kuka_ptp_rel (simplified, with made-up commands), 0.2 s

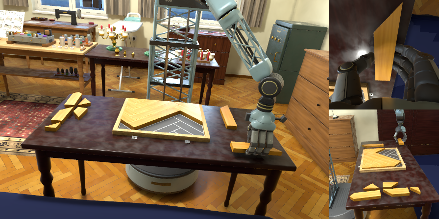R joints -8 93 38 64 115 -43 -119, 756 366 44, 0 0 -100, 100 3 0, 46, tips 0 -36 176, 30 34 178, 0 34 178, -30 34 178. Torso joints 829. Camera 1653 -26 612, -90 0 -43, -4 100 8

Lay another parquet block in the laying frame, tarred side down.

PTP_REL {A1 2.04, A2 -4.07, A3 -0.94, A4 6.30, A5 1.14, A6 0.90, A7 4.00}
GRIP(31.5)
SET_torso({t1 -1.0})
